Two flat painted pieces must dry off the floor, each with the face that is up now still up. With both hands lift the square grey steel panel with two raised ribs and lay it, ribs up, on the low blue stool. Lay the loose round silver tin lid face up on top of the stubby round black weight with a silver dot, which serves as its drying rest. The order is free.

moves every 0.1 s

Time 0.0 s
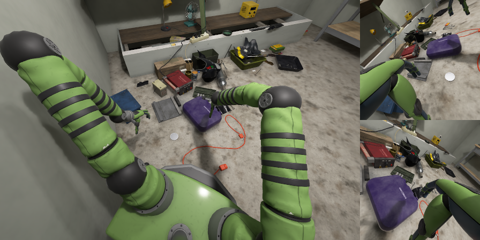C555 R560697410500600500542500591118t515472641i523610644m506610644e572577318 L435694374500600500458500409118t515527641i523390644m506390644e410547329

R500499499 L500499499m500501500
L503502501500496500500t500495502i500506500m500506500
L506506502500491500500t500489502i500512500m500512500
L511512505500484500500t500489502i500512500m500512500
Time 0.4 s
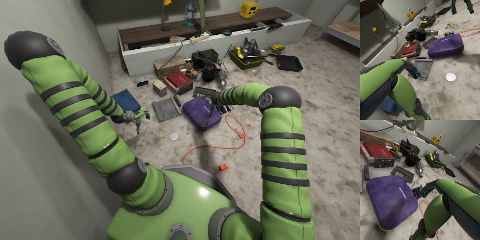C555 R560697410500600500542500591118t515472641i523610644m506610644e572577318 L437695375500600500463500407106t515519643i523399644m506399644e410547331

L513516505500480500500t500492503i500511500m500511500
R501499500 L515518506500477501500i500505500m500505500
L515519506501475501500t500498500i500504500m500504500
L515519507501475501500t500498500
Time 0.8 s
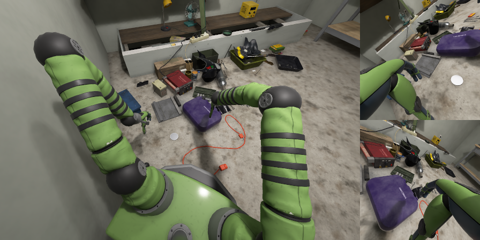C555 R560697410500600500542500591118t515472641i523610644m506610644e572577318 L441700377501600500484500401093t515514645i523406644m506406644e416552340

L514519506500475501500t500496497
L515519507500475501500t500498501i500503500m500502500
R500499499 L516519507500475501500t500494500i500506500m500503500
L516520507501475501500t500501501i500499500m500499500
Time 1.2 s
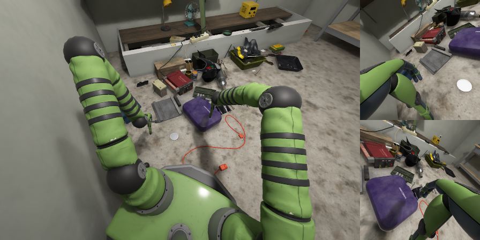C555 R560697410500600500542500591118t515472641i523610644m506610644e572577318 L446708379500600500517500401085t515511645i523411644m506409644e425559351

L516519507501475501500t500500499i500498500m500499500
L516519506500475501500t500500497i500497500
L516519507500475501500i500499500
L516519507500475501500
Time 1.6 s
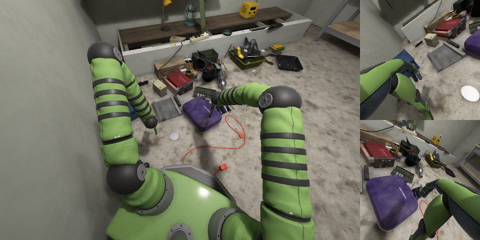C555 R560697410500600500542500591118t515472641i523610644m506610644e572577318 L451714382500600500544500410088t515511643i523408644m506408644e434567360

L516519507501475501500e526526520
L516519507500475501500
L516519507500475501500
L516519507500475500500
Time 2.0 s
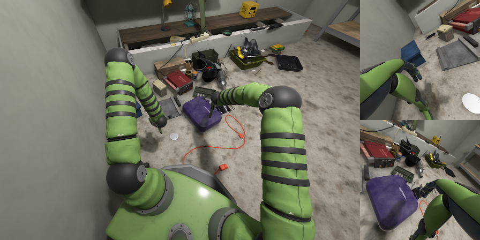C555 R560697410500600500542500591118t515472641i523610644m506610644e572577317 L456721384499600500567500426088t515511643i523408644m506408644e443574366

L516519507500475500500
L516520507500475500500
L516520507500475501500
L516519507501475501500
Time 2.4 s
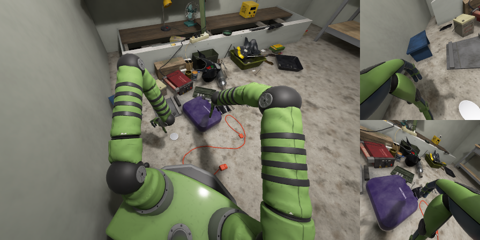C555 R560697410500600500542500591118t515472641i523610644m506610644e572577317 L461728387499600499585500448088t515511643i523408644m506408644e450582370

L516519507501475501500e515527510
L516519507501475500500e512528509
L516519507500475500500e509530509
L516519507500475500500e508530508
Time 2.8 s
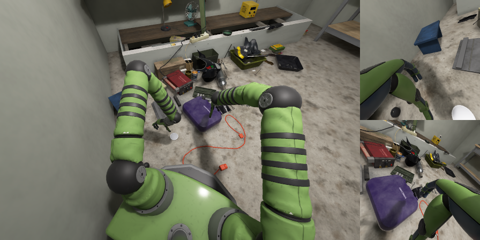C555 R559696409500600500542500591118t515472641i523610644m506610644e572576317 L466734389499600500597501474088t515511643i523408644m506408644e454591373

L516519507500475500500
L516520507500475500500
L516519507500475500500
L516519507500475500500
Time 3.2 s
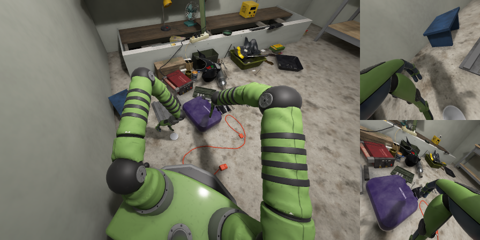C555 R559696409500600500542500591118t515472641i523610644m506610644e572576317 L471741391499600499600501502088t515511643i523408644m506408644e457601375

L516519507500475500500
L516519507500475500500
L515519507500475500500
L515519507500475500500
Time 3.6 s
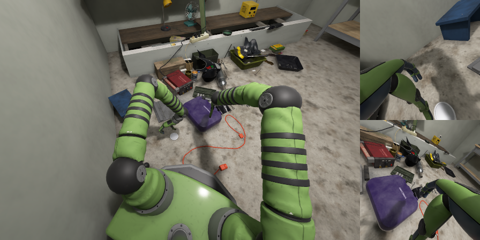C555 R559696409500600500542500591118t515472641i523610644m506610644e572576317 L476747394499600499595501531088t515511643i523408644m506408644e458611376

L515519507500475500500
L516520508501475500500
L516520508501475500500
L516520507501475500500
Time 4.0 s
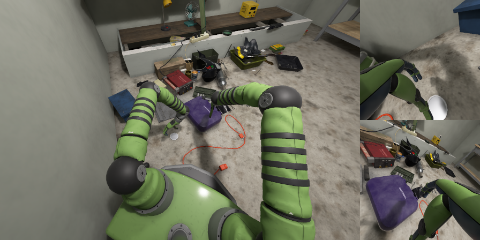C555 R559696409500600500542500591118t515472641i523610644m506610644e572576317 L482754396499600499583501556088t515511643i523408644m506408644e460622376

L515520507500475500500
L513525506500475500500
L509532504500475500500
L505537502500477500500
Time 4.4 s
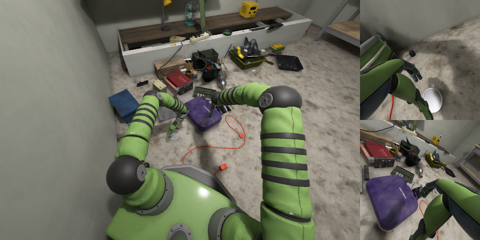C555 R559696409500600500542500591118t515472641i523610644m506610644e572576317 L485763398499600498564502577088t515511643i523408644m506408644e462634375

L502537501500479500500
L501528500501485500500
L500516500501491500500
hold
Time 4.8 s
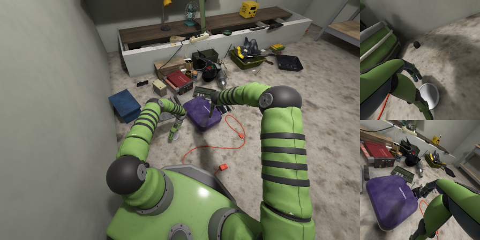C555 R559696409500600500542500591118t515472641i523610644m506610644e572576317 L486772398499600498550502587088t515511643i523408644m506408644e462646372

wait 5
L500498500
hold
hold
hold
hold
L498500500
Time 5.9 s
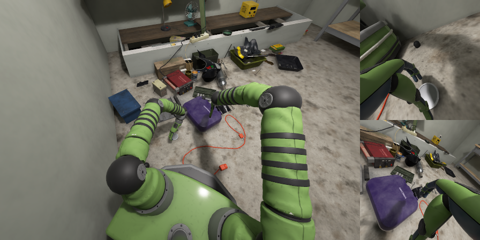C555 R559696409500600500542500591118t515472641i523610644m506610644e572576317 L486772398499600499550502587088t515511643i523408644m506408644e462647372

L496501499
L494503499
L496504499
L498505500
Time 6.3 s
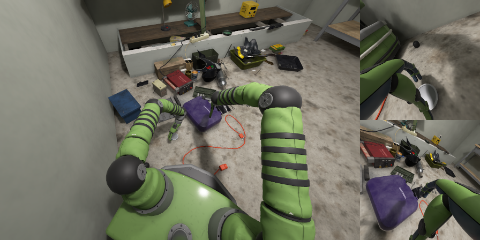C555 R559696409500600500542500591118t515472641i523610644m506610644e572576317 L485773398499600499550502587088t515511643i523408644m506408644e462647372

L499505500
L499504500
L500504500
L500505500
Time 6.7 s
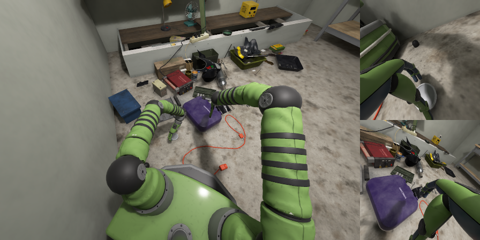C555 R559696409500600500542500591118t515472641i523610644m506610644e572576317 L484775398499600499550502587088t515511643i523408644m506408644e462649371

L500505500
L500505500
L500505500
L500505500
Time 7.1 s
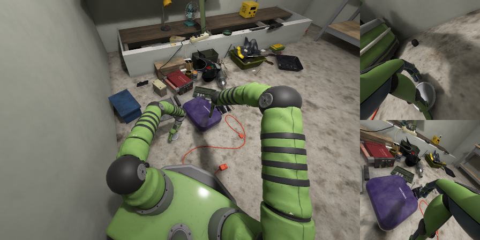C555 R559696409500600500542500591118t515472641i523610644m506610644e572576317 L484777398499600499550502587088t515511643i523408644m506408644e463651371

L500505499
L500505500
L500505500
L500504500
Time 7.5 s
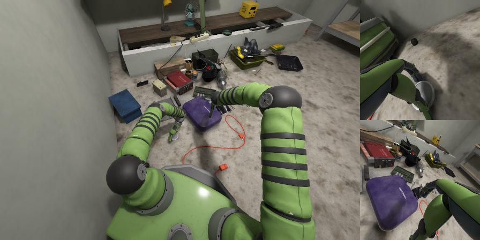C555 R559696409500600500542500591118t515472641i523610644m506610644e572576317 L484779398499600499550502587088t515511643i523408644m506408644e464654370

hold
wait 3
L500500500
L500501500m500499500
L500503499
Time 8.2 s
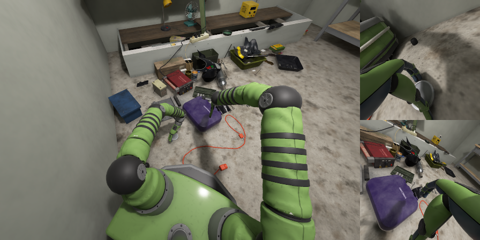C555 R559696409500600500542500591118t515472641i523610644m506610644e572576317 L484780398499600499550502587088t515511643i523408644m506408644e464655369

L500499500
hold
hold
hold
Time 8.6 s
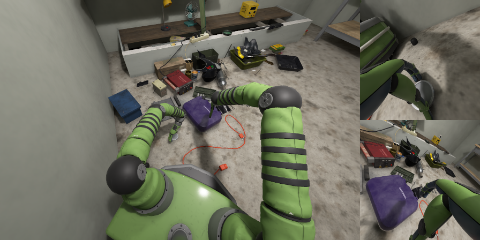C555 R559696409500600500542500591118t515472641i523610644m506610644e572576317 L484780398499600499550502587088t515511643i523408644m506407644e464655369

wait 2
L500499499t499498501
L499498499t500494501i500505500m500505500
L499498498t500495501
Li500505500m500505500
Lt500495501i500505500m500505500
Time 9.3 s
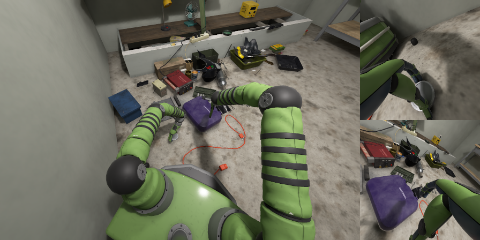C555 R559696409500600500542500591118t515472641i523610644m506610644e572576317 L484780398499600499550502587079t515506644i523412644m506412644e464654370

Li500505500m500505500
Lt500495501i500505500m500505500
Lt499500500i500505500m501500500
Lt500498501i500501500m500501500
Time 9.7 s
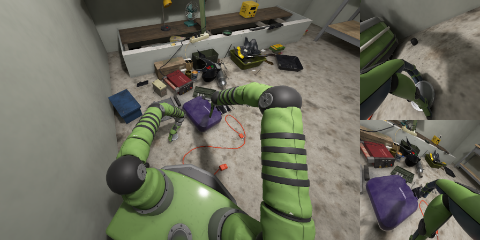C555 R559696409500600500542500591118t515472641i523610644m506610644e572576317 L484780398499600499550501587073t515504644i523418644m506415644e464654370

Lt500496501i500501500
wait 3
L496499493500499500500t500496501i500502499
L492499485500497500500m500502499
L487499475500494500500
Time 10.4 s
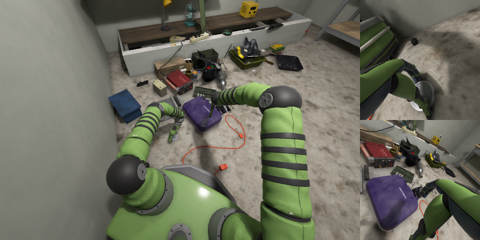C555 R559696409500600500542500591118t515472641i523610644m506610644e572576317 L483780396499600499549501587072t515503644i523418643m506416644e462653370

L483499468500493500500
L481499463499491500500
L480499461499491500500
L479499460499490500500
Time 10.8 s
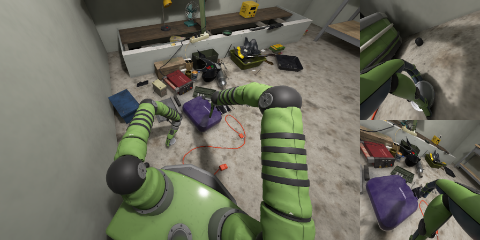C555 R559696409500600500542500591118t515472641i523610644m506610644e572576317 L478780387499600499542501591071t515503644i523418643m506416643e452647372

L479499460500491500500
L479499459499491500500
L479499459499491500500
L479499460499490500500
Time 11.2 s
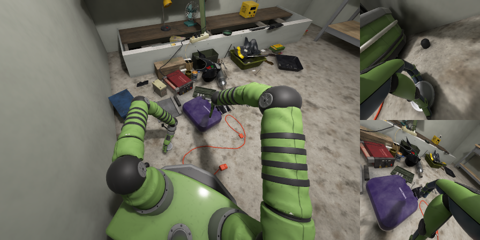C555 R559696409500600500542500591118t515472641i523610644m506610644e572576317 L471780373500600499531501595071t515503644i523418643m506416643e443642373

L479499460500490500500
L479499460500490500500
L479500459499491500500t502496501m500501500
L479499459499491500500e480494497
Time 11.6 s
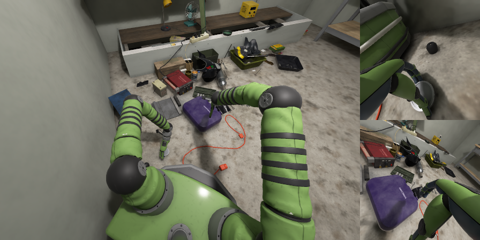C555 R560696410500600500542500591118t515472641i523610644m506610644e572576317 L464780359500600499521501598071t515503644i523418643m506416643e434639372

L479499460499491500500
L479499460500491500500
L479499460500490500500
L479500460499491500500
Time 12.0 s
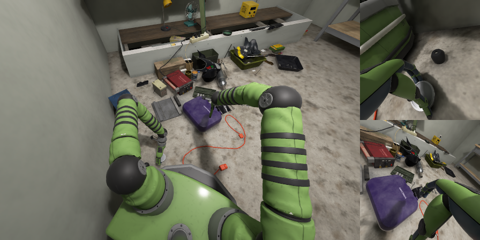C555 R560696410500600500542500591118t515472641i523610644m506610644e572577317 L458780346500600499510501599071t516503644i523418643m506416643e428637371

L481500462499491500500
L483499468499493500500
L487499475500494500500t499497501
L492499484
